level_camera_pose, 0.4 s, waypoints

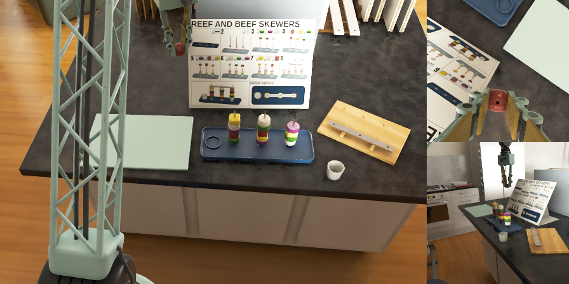R -117 793 1079, -1 100 2, -92 -1 -40, 30. Camera 1018, -1 76 65, 100 1 0
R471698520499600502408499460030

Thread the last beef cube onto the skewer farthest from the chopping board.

R493698505500600500404500471027
